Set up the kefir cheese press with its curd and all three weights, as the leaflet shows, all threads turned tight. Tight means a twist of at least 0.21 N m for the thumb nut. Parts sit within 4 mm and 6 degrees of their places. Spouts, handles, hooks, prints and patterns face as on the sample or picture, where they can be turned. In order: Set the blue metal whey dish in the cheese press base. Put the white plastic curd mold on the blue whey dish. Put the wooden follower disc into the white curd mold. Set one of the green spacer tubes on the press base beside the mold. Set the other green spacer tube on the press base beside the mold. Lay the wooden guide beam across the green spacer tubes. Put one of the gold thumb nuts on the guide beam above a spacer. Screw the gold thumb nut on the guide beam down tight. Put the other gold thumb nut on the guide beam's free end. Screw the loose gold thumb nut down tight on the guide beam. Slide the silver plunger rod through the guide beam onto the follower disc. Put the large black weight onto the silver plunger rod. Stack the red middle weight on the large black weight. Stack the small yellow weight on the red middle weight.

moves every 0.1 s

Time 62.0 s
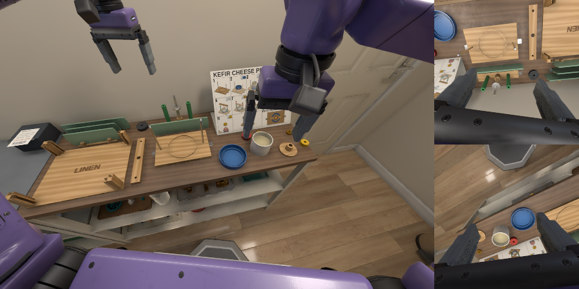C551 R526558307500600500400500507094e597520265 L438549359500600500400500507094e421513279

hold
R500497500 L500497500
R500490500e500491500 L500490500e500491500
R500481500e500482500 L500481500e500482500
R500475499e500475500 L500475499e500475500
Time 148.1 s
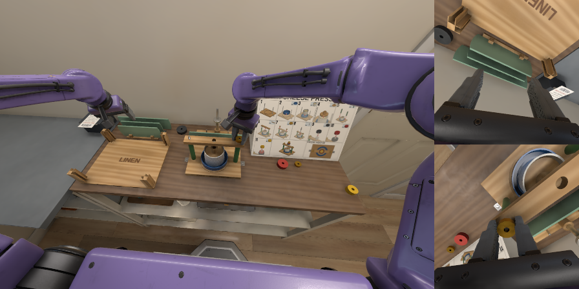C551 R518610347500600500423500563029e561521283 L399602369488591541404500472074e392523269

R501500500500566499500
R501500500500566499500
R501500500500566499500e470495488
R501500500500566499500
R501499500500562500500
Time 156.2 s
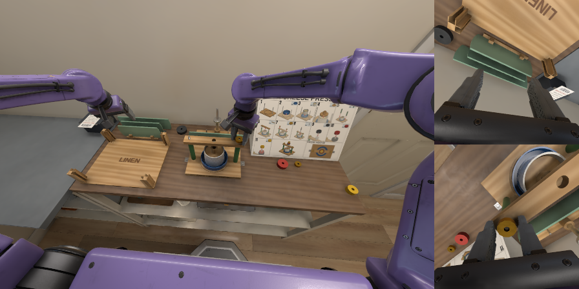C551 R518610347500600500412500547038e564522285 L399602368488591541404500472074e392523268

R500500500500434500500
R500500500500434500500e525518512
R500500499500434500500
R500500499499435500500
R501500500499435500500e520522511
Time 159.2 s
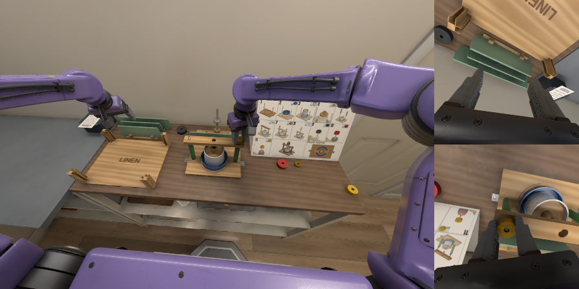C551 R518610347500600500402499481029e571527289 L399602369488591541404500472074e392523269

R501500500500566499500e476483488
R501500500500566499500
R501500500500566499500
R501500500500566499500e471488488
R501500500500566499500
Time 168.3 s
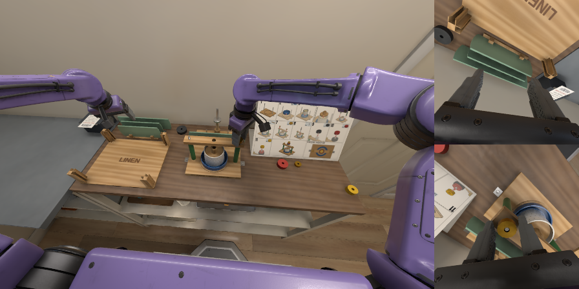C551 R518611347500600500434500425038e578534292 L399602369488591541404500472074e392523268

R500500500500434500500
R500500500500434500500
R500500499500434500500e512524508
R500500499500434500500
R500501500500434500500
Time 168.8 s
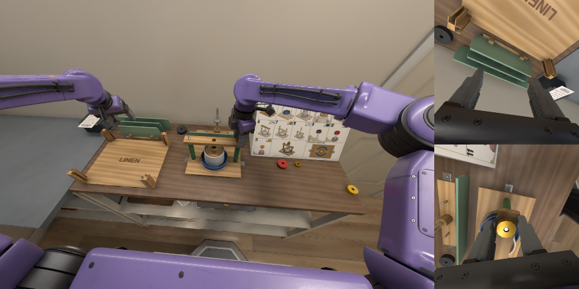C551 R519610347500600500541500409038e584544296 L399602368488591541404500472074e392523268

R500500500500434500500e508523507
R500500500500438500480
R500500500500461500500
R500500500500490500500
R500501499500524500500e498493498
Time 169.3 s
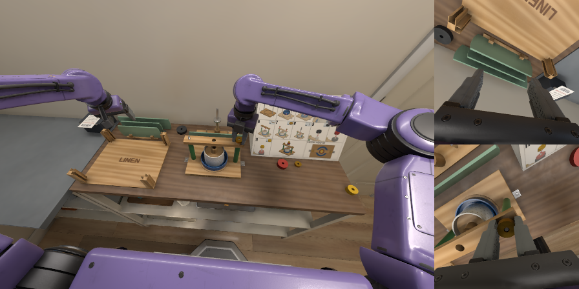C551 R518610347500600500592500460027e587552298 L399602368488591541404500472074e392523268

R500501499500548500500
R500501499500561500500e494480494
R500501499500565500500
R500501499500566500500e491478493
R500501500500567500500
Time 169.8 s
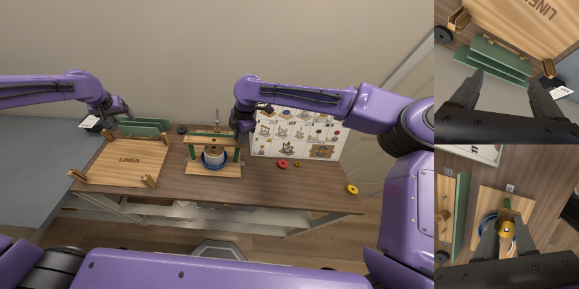C551 R518611347500600500528500404027e584543296 L399602369488591541404500472074e392523269

R500501500500567500500e488478492
R500501500500566500500
R500500500500566500500e486479491
R500500500500566500500
R500500500500566500500
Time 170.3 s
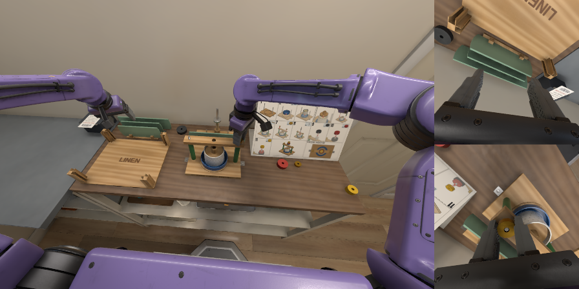C551 R518611347500600500432500427027e578533292 L399602369488591541404500472074e392523269

R500500500500566500500e480480490
R501500500500566499500
R501500500500566500500
R501500500500567500500e475483489
R501500500500565499500
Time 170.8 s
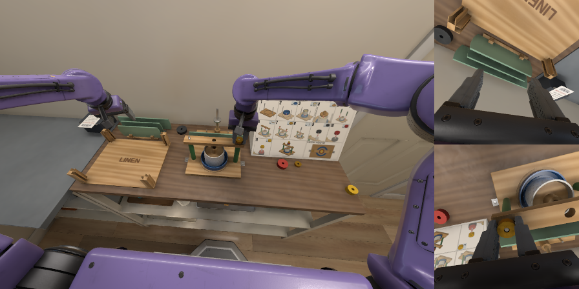C551 R518611347500600500402500521029e568524287 L399602369488591541404500472074e392523269

R500500500500479500500
hold
hold
hold
hold
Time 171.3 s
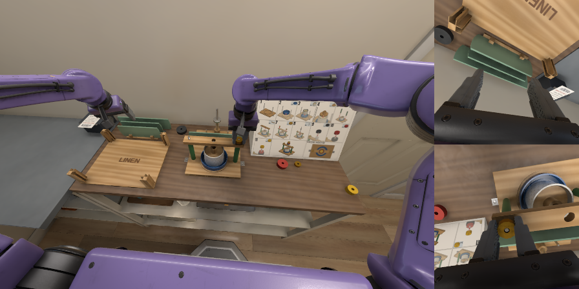C551 R518611347499600500400499503027e569525287 L398602368488591541404500472074e392523268

R500500501500501500500
R500500501500503500500
R500500501500505500500
R500500501500507500500
hold
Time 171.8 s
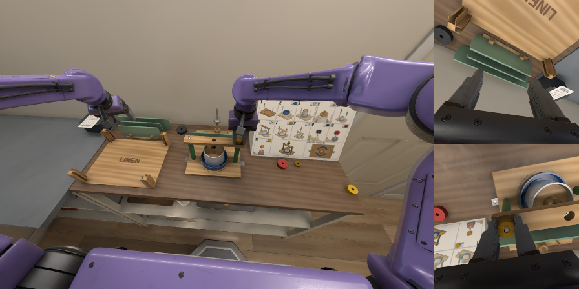C551 R518611347499600500400500506027e569525287 L399602369488591541404500472074e392523269

hold
hold
hold
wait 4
R500500500500501500518
hold
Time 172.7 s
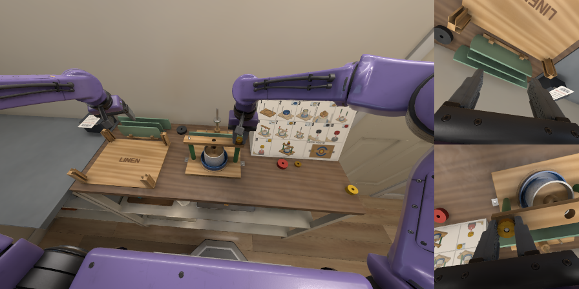C551 R518611347499600500400499508035e568525287 L399602369488591541404500472074e392523269

hold
hold
R500495500
R500487500
R509480500
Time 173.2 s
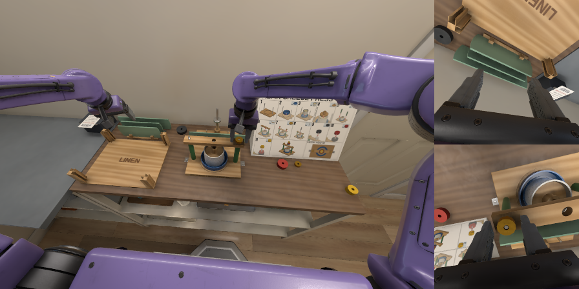C551 R518608347500600500400500509045e568524287 L399602368488591541404500472074e392523268

R526478498
R544488497e532495486
R556503496e540501487
R561518497500500500500e541506489
R562526497e539509490
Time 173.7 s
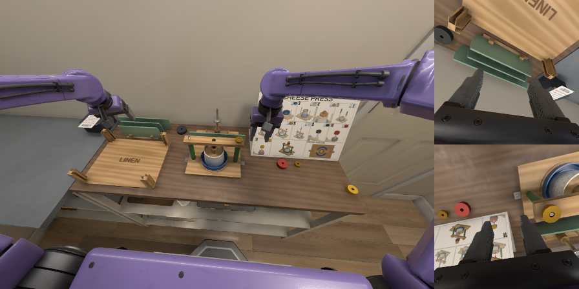C551 R539608346499600500400499509045e582523281 L398602369488591541404500472074e392523269

R560530497500499499500e537512491
R559532496
R558533496
R558533497
R558533497e531520491
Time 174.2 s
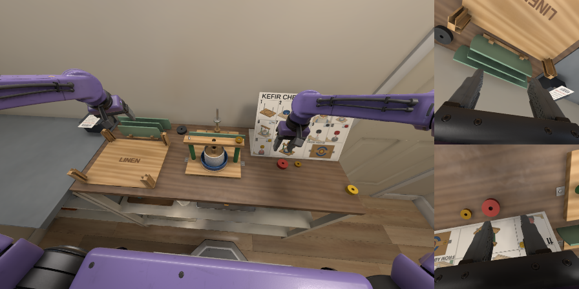C551 R566622345500600500400500508045e597529277 L399602369489591541404500472074e392523269

R558534497e531522491
R557535497e529523491
R555535497e524522493
R545533497e519521496
R531528498501499499500
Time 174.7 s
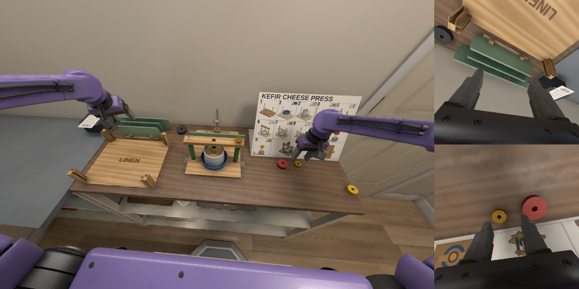C551 R590638344500600500400500508045e610540274 L398602369488591541404500472074e392523268

R516519499
R506509500
hold
hold
hold
hold
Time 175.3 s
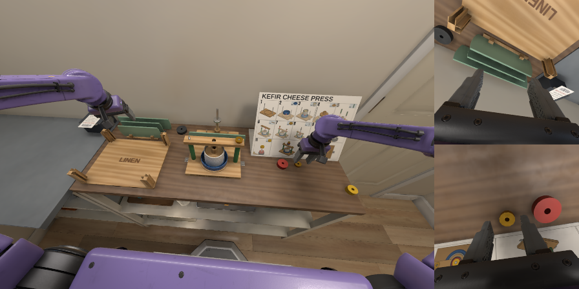C551 R593641344500600501400500507045e611542274 L399602369488591541404500472074e392523269

R500505501
R499511501
R499519501499500500500
R500523501
R500520501
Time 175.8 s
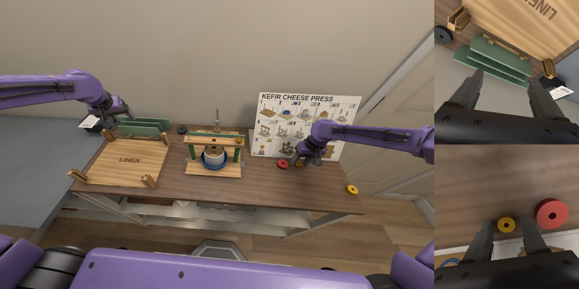C551 R593648344500600500400500507045e610545277 L399602368488591541404500472074e392523268

R500515500
hold
hold
hold
R500500500500500500475
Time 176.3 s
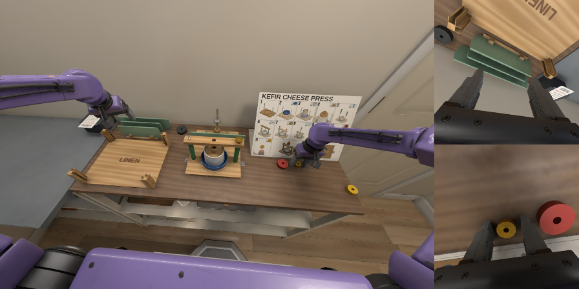C551 R592651344500600500400500507044e610546279 L399602369488591541404500472074e392523269

hold
hold
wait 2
R500500500500500500491e507507496
Re511512494
R501498500
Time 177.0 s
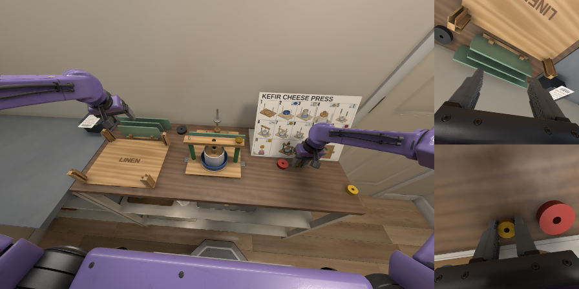C551 R592651344500600500400500507027e612548278 L399602368488591541404500472074e392523268

R501491500
R499481500
R494464500500498500500
R488451500500496500500e500481486
R478444501500492500500e497479488
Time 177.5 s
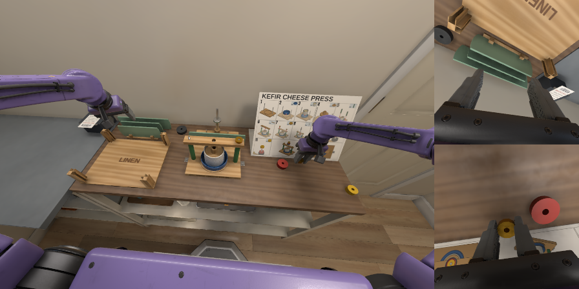C551 R591640344500600500400500505027e613544274 L399602368488591541404500472074e392523268

R468446501500488500500
R459451503500485500500
R451457504499482500500
R446463504499481500500e479484510
R443468504500479501500e477488513
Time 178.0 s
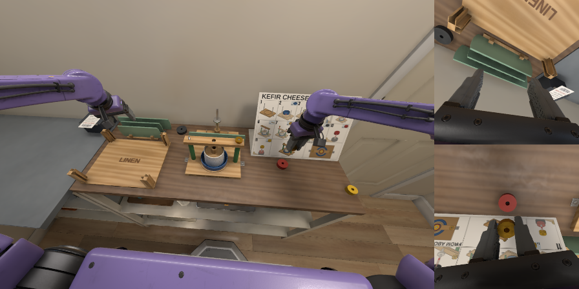C551 R572618345501600500402501482027e606535274 L399602368488591541404500472074e392523269

R441473503500479501500e476490515
R440475503500478501500e473490517
R439478503500478500500e470491519
R439479504500478500500e468493519
R439479504500478500500e467495519
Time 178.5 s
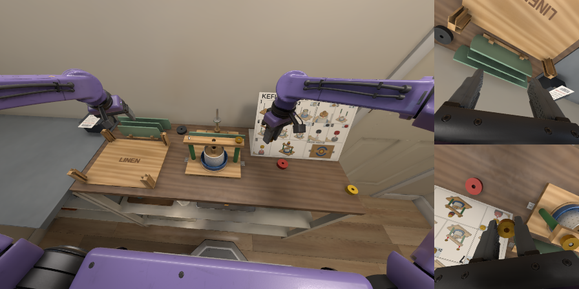C551 R545607347501600500414500450027e593531282 L399602369488591541404500472074e392523268

R440479504500478501500e465497518
R440479504500478501500e464498517
R440479503500478501500e461500517
R439479504500478500500e459501516
R439479504500478500500e457504515
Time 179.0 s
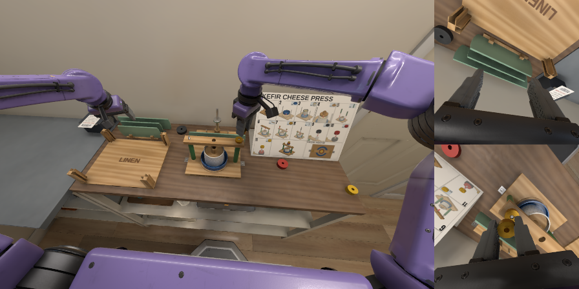C551 R518598348500600499436500423027e576530290 L399602368488591541404500472074e392523268

R439480504501478500500e455506514
R439481503501478501500
R439483503501478501500
R440485503500478501500
R439491504500478500500e443524507
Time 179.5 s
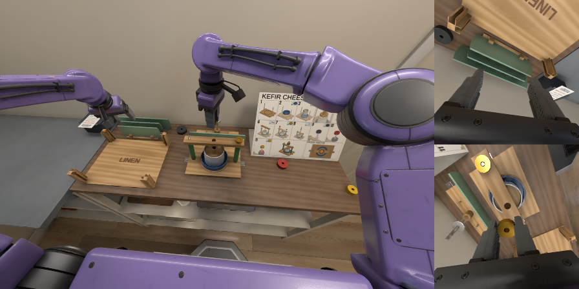C551 R490589350500600500466500406027e553534295 L399602369488591541404500472074e392523269

R441498504500479500500e442531505
R449511503501482500500
R462521503501486501500
R478523502501492501500
R491520501
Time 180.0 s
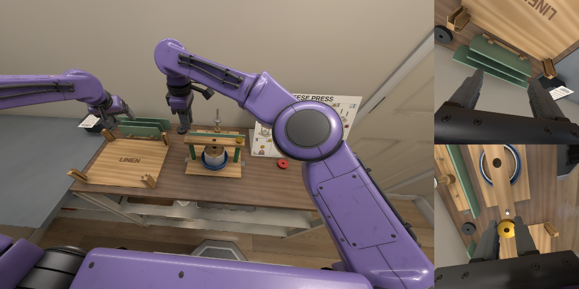C551 R469594351500600499492499400027e533546296 L399602368488591541404500472074e393523268

R499513501501499500500
R501508500
R501504500
hold
hold
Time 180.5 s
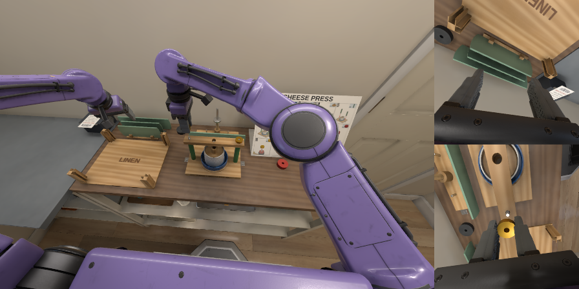C551 R469598351500600500493500400027e533547297 L399602369488591541404500472074e392523268

hold
hold
R500501500
R500507500
R500514499
R501518499
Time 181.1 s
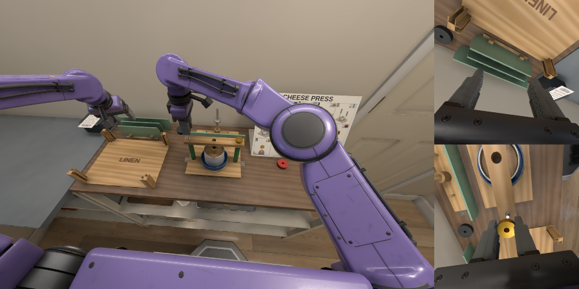C551 R469601351500600500493500400027e533548297 L399602369488591541404500472074e392523268

R501519499
R501517500
R501514500
R501512500
R500511500
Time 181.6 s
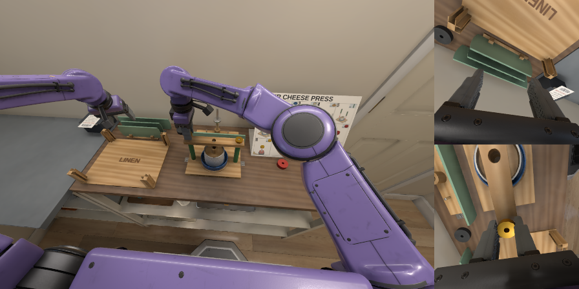C551 R469607351500600501493500400027e535549298 L399602369488591541404500472074e392523269

R500509499
hold
hold
hold
hold
R500505500
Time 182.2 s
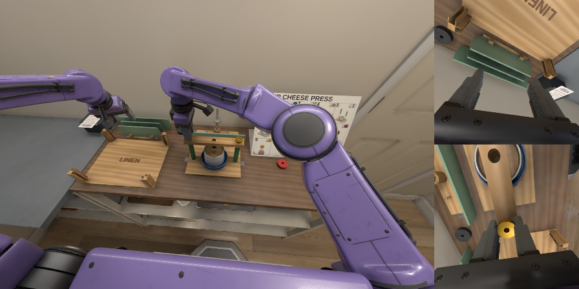C551 R469607351499600501492501400027e535549299 L399602369488591541404500472074e392523269

R500501500
R500498499
R500496499
hold
R501497498
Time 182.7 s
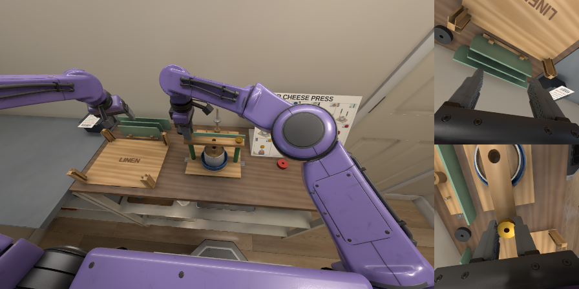C551 R469606351500600500493500400027e534549298 L399602368488591541404500472074e392523268

hold
R500501500
R500504500
R500506500e502505503
R500507500
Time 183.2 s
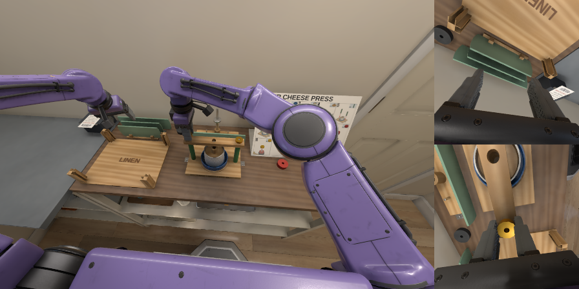C551 R469608350500600500493500400027e535549298 L399602369488591541404500472074e392523268

R500507499
R500505499
hold
hold
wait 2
R500500500500504500500
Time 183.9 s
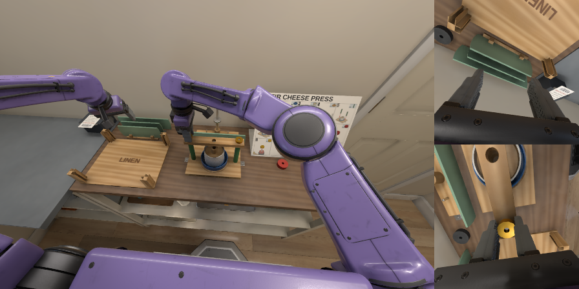C551 R469610350500600501493501400027e535550299 L399602368488591541404500472074e392523268

R500500500500511500500
R500500500500529500500
R500500500500547500500
R500500500500559501500
R501500500500563501500e497493496
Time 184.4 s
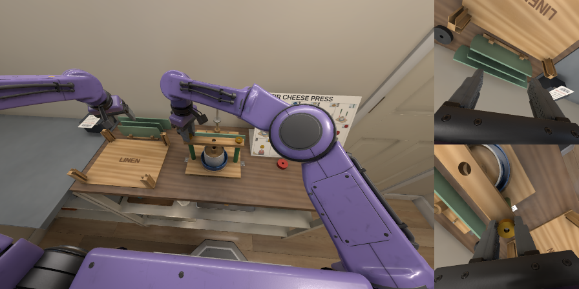C551 R469610350500600500445500416027e533547297 L399602369488591541404500472074e392523269

R501500500500563501500e500497499
R501500500500564501500e502501502
R501500501500564501500
R501500501500564501500e500500500
R501500501500564501500e501501501
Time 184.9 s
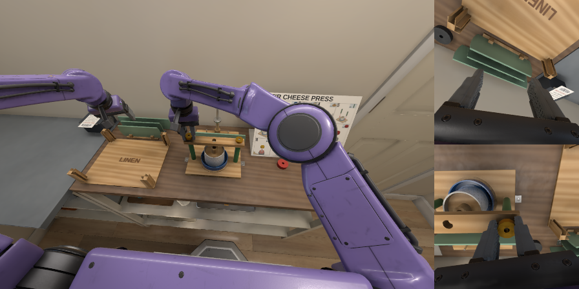C551 R469609350500600500400500500027e533546296 L399602369488591541404500472074e392523269

R502500501500564501500e502500502
R502500501500564501500e501499501
R502500501500564500500e502501500
R502500501500564500500e501500500
R503500500500560500500e502499500
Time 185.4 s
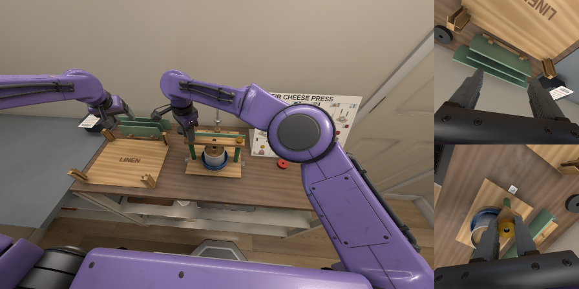C551 R469610350500600500446500584027e533547297 L399602368489591541404500472074e392523268

R503500500501541500500
R503500500500520500500
R503500500500506500500
hold
hold
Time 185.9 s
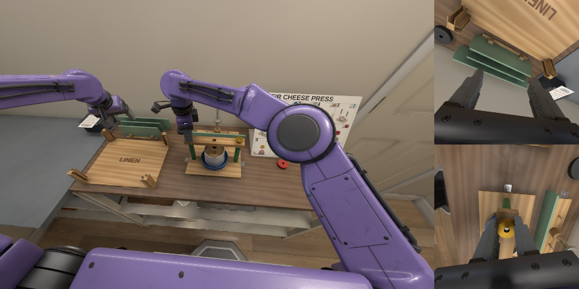C551 R469610350500600500481500598027e533547296 L399602368489591541404500472074e393523268

R501499500500500500500
hold
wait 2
R500500500
hold
hold
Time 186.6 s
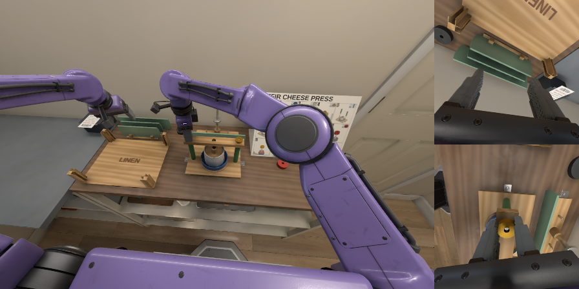C551 R468610350500600500481500598027e532547296 L399602369488591541404500472074e392523269

hold
R501500500500499500511
R502500500500496500500
R503500500500489500500
R502500500500470500500
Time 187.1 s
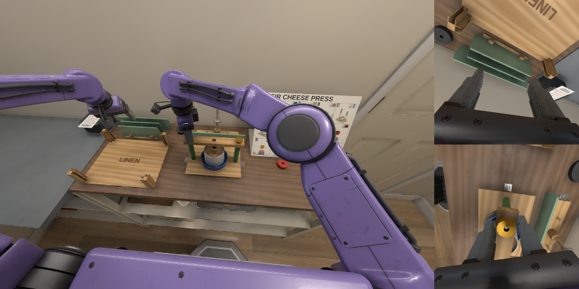C551 R469610351500600500476500597038e533547296 L399602368488591541404500472074e392523268

R501500499500452500500
R500500499500439500500e508509506
R500500499500435500500
R501500500500435500500e507513508
R501500500500435500500
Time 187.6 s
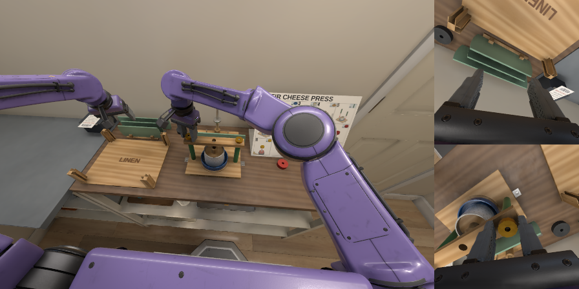C551 R469609350500600500406500534038e535550299 L399602368488591541404500472074e392523268

R500500500500435500500
R500500500501434500500e504513507
R500500500501434500500
R500500500500435500500
R500500500500435499500e502513503
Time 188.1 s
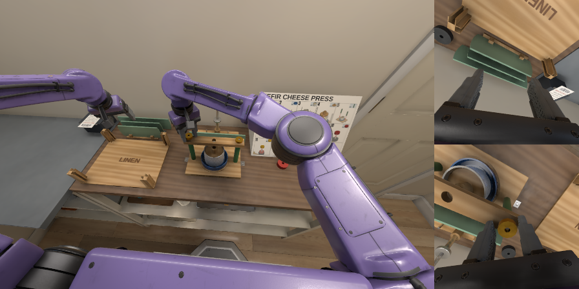C551 R469609350499600500422500437038e538556302 L399602368488591541404500472074e392523268

R500500500500435499500
R500500499500435500500e501515505
R500500500500435500500
R500501500500434500500
R500500500501434500500e501514503
